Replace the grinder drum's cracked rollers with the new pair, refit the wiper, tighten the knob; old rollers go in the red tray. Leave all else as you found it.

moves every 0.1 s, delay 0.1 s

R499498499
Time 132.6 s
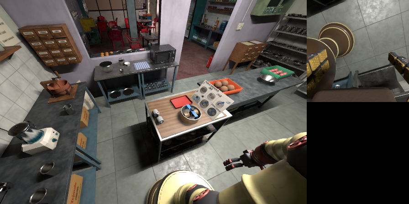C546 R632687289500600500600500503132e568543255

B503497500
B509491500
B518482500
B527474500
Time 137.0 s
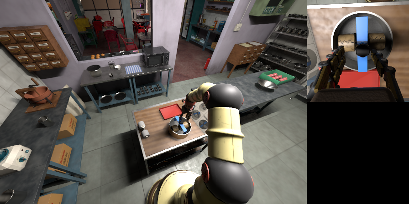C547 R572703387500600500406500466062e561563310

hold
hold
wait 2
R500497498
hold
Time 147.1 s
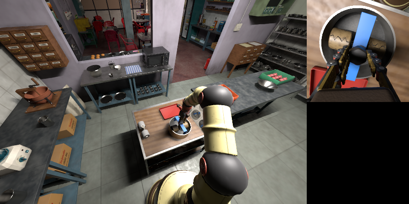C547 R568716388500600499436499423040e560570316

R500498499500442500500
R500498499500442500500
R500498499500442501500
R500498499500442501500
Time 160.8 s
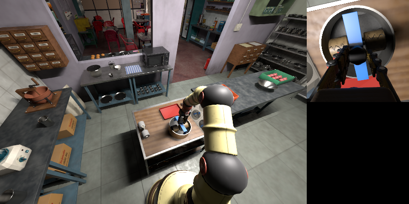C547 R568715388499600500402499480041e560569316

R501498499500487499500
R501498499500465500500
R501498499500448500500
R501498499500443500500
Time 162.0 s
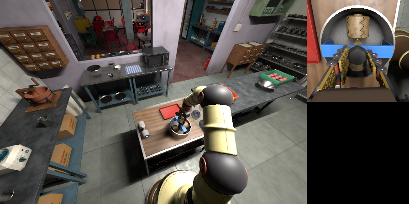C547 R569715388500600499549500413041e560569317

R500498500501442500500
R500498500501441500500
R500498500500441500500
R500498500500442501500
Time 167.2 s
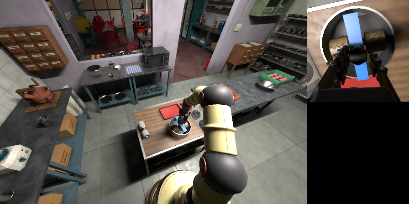C547 R568715388499600499402499480041e560569317

R500498499500500500490
hold
hold
R500498499500477500500
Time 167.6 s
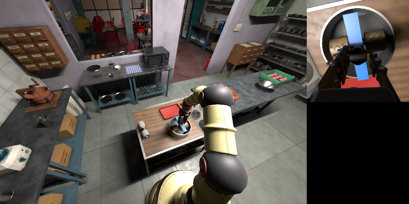C547 R568715388500600500402499480041e560569316

R500498499500454500500
R500498499500444500500
R500498499500444500500
R500498499500443500500
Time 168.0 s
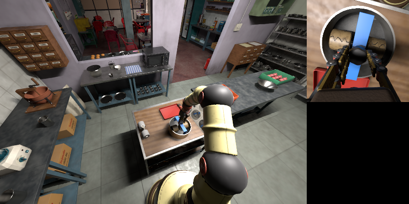C547 R568715388500600500425499434041e560569316

R500498499500443500500
R500498499500443501500
R500498499500443501500
R500498499500443500500
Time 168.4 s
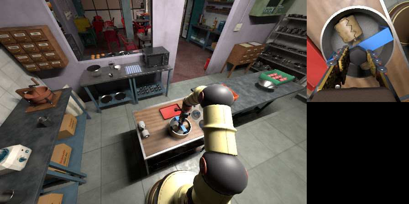C547 R568715388499600500506500400041e560569316

R500498499500443500500
R500498499500443500500
R500498499500443500500
R500498499500443500500
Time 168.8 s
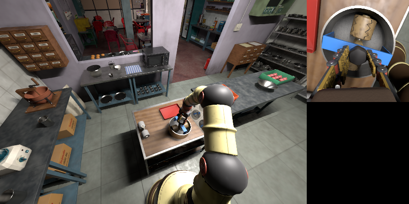C547 R568715388500600500577500437041e560569316

R500498499500443500500
R500498499500443500500
R500498499500443500500
R500497499500443500500
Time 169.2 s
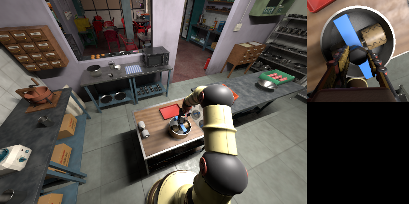C547 R568715388500600500600500503041e560569316

R500497499500443500500
R500496499500443500500
R500496499500443500500
R500495499500443500500
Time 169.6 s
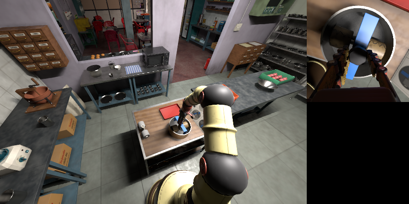C547 R568715388500600500566500575041e560568316

R500495499500445500500
R500494499500455500500
R500494499500467500500
R500498498500482500500
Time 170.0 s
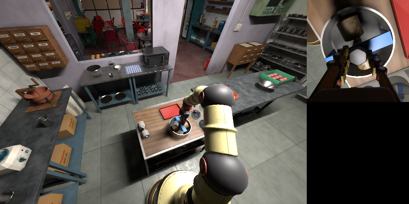C547 R568714388500600500497500600041e560568315

hold
hold
R500499499500500500500
R500497499
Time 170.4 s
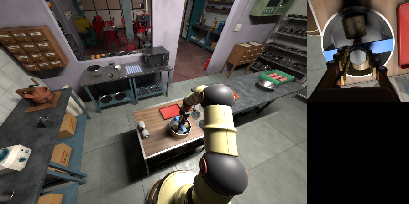C547 R568714388500600500481500598041e560568316

R500490499
R499481498
R493478493500502500500
R484480487500505500500
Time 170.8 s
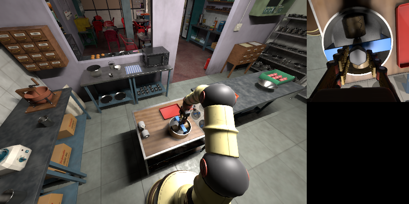C547 R568710388500600500481500598041e560566314

R471490479500508500500
R461499472499511500500
R455506467499513500500
R453506467500513501500
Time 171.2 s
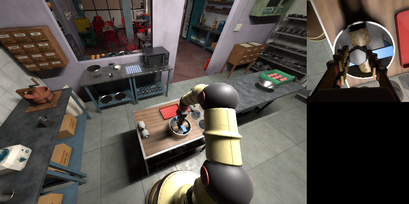C547 R558706380500600500491500600040e554561308

R453507466500513501500
R455507466500513501500
R457512467499514501500
R460519470499515501500
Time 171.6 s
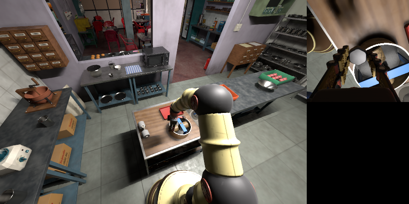C547 R539710366501600500511500599040e545558302

R469532477499515501500
R480544485500515501500
R491551493500515502500
R498550497500513501500
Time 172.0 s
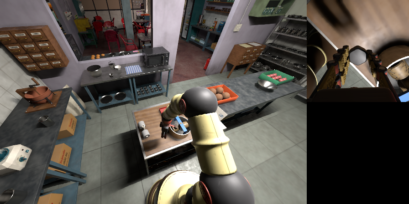C547 R526722357501600499532501595040e538563306

R501543498501510501500
R501533498501508501500
R501522498501506500500
R502513499501504500500
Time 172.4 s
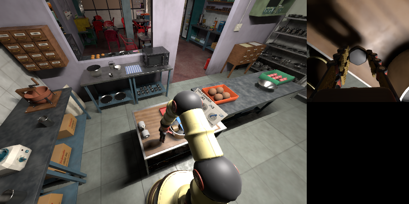C547 R525741356500600499546501589041e535576315

R501506500
hold
hold
hold
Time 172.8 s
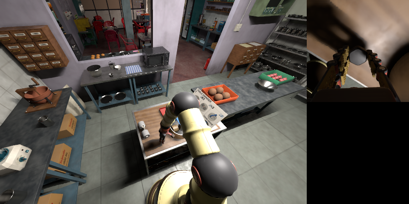C547 R525745356500600500549500587041e534579318

hold
R502504499
R502508499
R501510499
R501506500500500500519
R501502500
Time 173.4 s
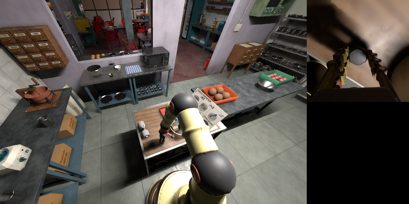C547 R525748356500600499549501587041e534581319

hold
hold
R501499499
hold
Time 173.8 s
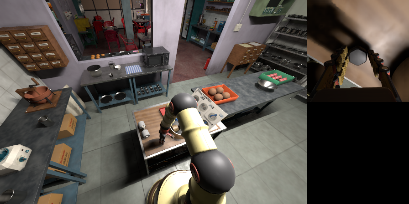C547 R525749356500600499549501587052e534582320

hold
hold
R501490499
R501479499500501500496
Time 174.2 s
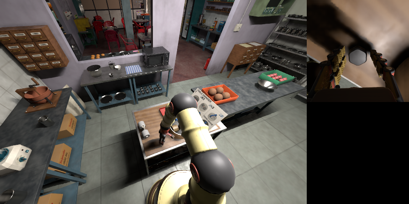C547 R525749356500600499549501587060e534582320

R501463500501503500500
R501452499500507500500
R501444500500510500500
R503443501499513500500
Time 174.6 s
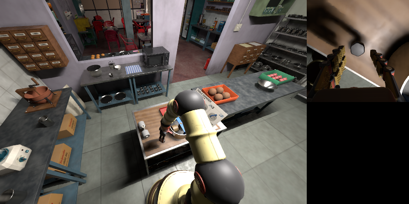C547 R525734356500600500555500584059e536572313

R509447507499515500500
R517454514499515500500
R528466525499515500500
R536478532499515500500
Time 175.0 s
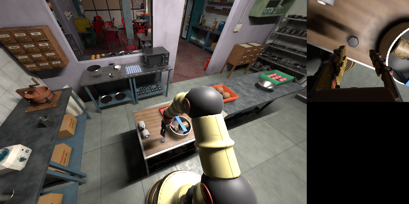C547 R529713361499600500570500571056e540559302

R541489537499515500500
R543493538500514499500
R543495537500513499500
R542494536501513499500
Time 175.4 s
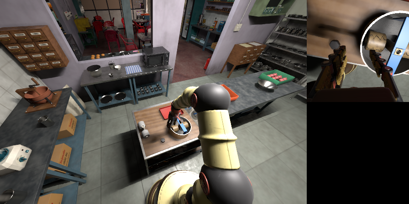C547 R547709378499600499585501553056e550561308

R541495535501513499500
R539496533501512499500
R532499527500510499500
R524503520500507499500
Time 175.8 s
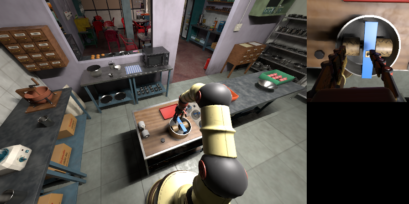C547 R562708392499600499593501538056e557566316

R514506512501504500500
R506507505
R501504500
hold
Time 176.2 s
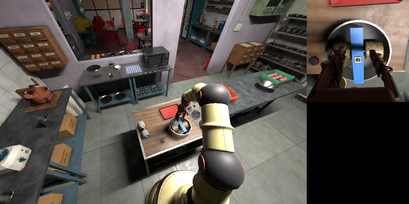C547 R566711395499600499594501534056e559569318

hold
hold
R500506499
R500514499500501499492
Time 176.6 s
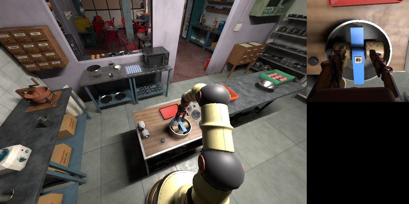C547 R566711395499600500594501534056e559570319

R500521498
R500521499
R501517498
R501510499
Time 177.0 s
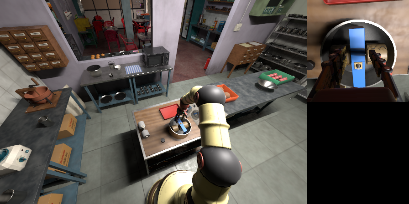C547 R566721395500600499594500534049e559575323

R500503499
hold
hold
R501499499500500500460
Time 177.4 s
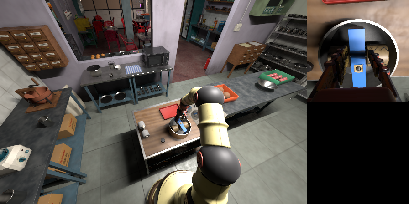C547 R566722395500600500594500534048e559576323

R501499499500500500460
R500499499500500501460
R500498499
hold
R500498499500500500460
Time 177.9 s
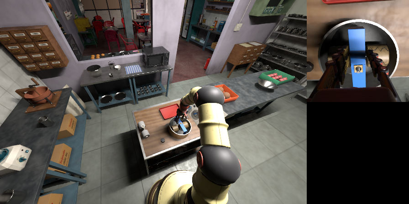C547 R566722395499600499594501534041e559576323

Re498506500
hold
hold
hold
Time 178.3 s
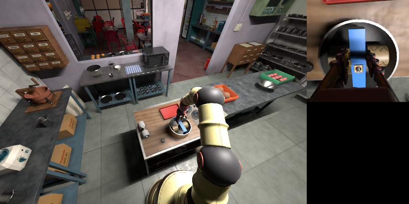C547 R566722395499600499594501534033e559576323

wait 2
R501493499
R501485499
R500473499
R500464499
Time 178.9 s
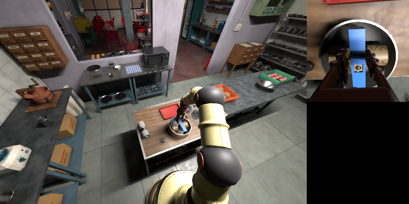C547 R566719395499600499594501533032e559573320

R499457499
R496457499
R487467500
R475479502
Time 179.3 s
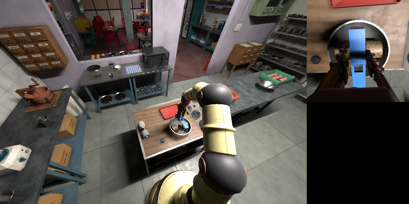C547 R565704395499600500594501534032e558566315

R460493503
R449499504
R444503503
R444503503501500500500
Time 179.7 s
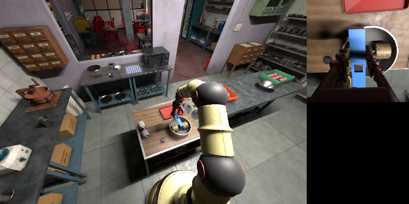C547 R547700397500600499594500534032e548565315

R448505503
R454508503
R466519502
R479532501
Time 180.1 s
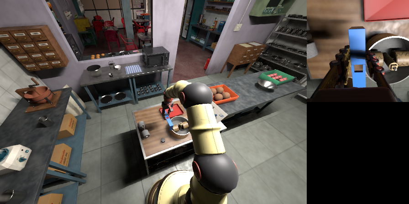C547 R529702398501600500594499533032e541567317

R491542499
R499545499
R502541498
R502532498
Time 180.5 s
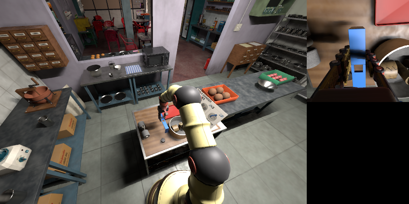C547 R523719398500600499594500534032e537576323

R502521498
R502512498
R502505499
hold
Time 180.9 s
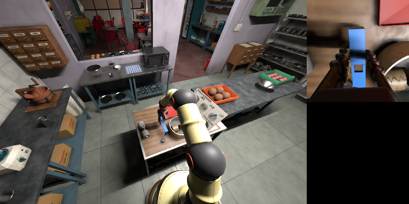C547 R523730398500600500594500534032e536583327

hold
hold
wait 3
R502497499
hold
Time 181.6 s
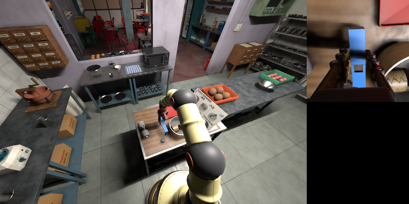C547 R523730398500600500594500533032e536583328

hold
hold
R500504498499499500500
R500508498
R501509499
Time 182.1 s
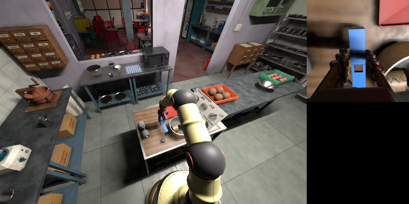C547 R523730398500600499594500534032e536583328

R501506500501500500519
hold
hold
hold
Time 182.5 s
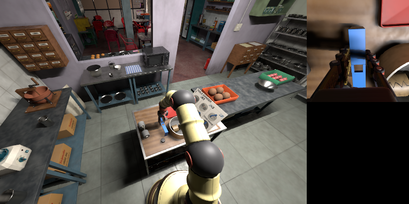C547 R523734398500600499594500534032e536586329

hold
hold
hold
hold
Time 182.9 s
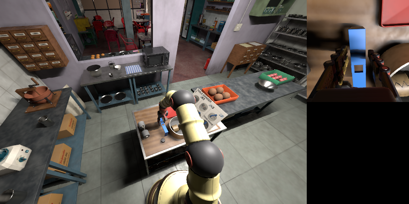C547 R523734398500600499594500534052e536586329

hold
hold
R501490499
R501480499
R503464499
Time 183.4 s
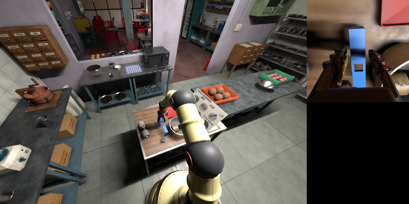C547 R523732398500600499594500534052e536585329

R506454497500500501504
R516453496
R528461492
R541475489
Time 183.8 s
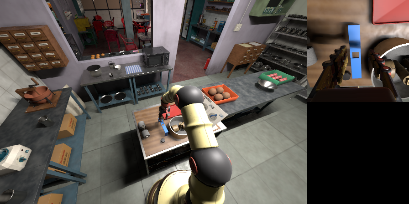C547 R527715397499600500594501534052e539574322

R550485488
R555491487
R555492487
R553493486
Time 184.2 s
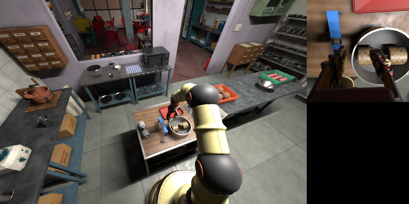C547 R547709393499600500594501534056e548568317

R549494486
R541497489
R531502491
R518506495
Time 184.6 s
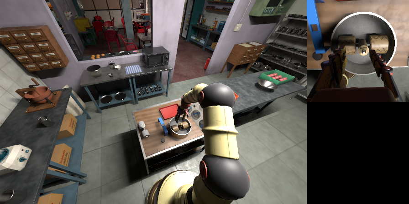C547 R565708389498600500594502534056e557565313

R508507497
R502504499
hold
hold
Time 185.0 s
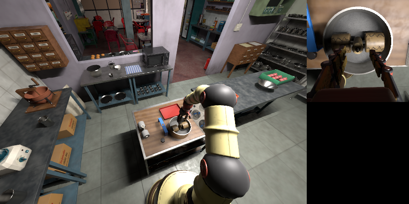C547 R569711388499600499594501534056e560567314

hold
hold
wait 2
R499499499
hold
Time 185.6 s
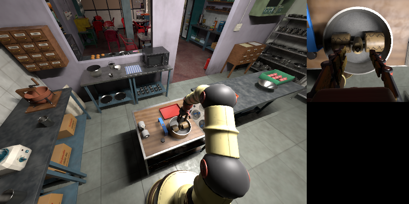C547 R569711388499600500594501534056e560567314

hold
hold
R501504499
R501511499500500500490
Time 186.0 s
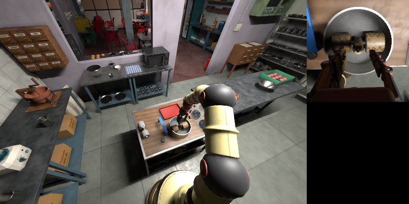C547 R568711388499600500594501534056e560567314

R500521499
R500526499
R500526498
R500520499
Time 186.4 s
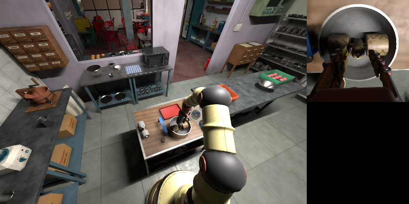C547 R569720388499600499594501534048e560572318

R500513498
R500508498
hold
R500500499
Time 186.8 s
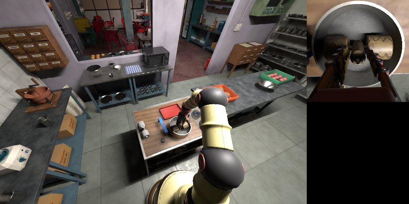C547 R568726388499600499594501534046e561576321

R500499499501500500460
R500499499501500500460
R500498499500500500460
hold
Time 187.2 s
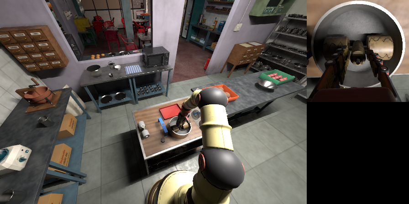C547 R568726388499600500594501534046e561576321

hold
R501498499500500500460
hold
hold
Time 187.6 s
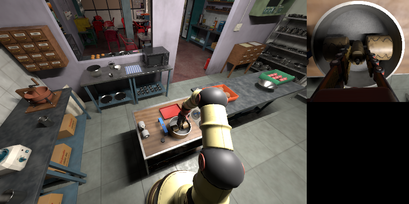C547 R569726388499600500594501534032e561576321

hold
hold
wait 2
R500490499
R500481499
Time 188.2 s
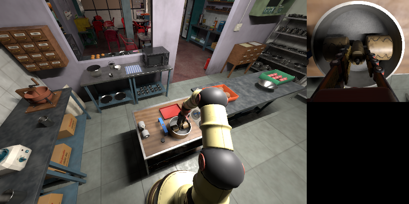C547 R569726387499600499594501534032e561575320

R500466499
R500454499
R500443499
R500442500
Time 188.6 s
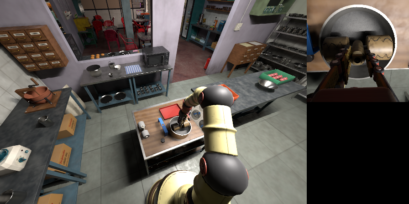C547 R568714386499600500594501534032e560570315

R500444500
R500448502
R499455507
R497463515
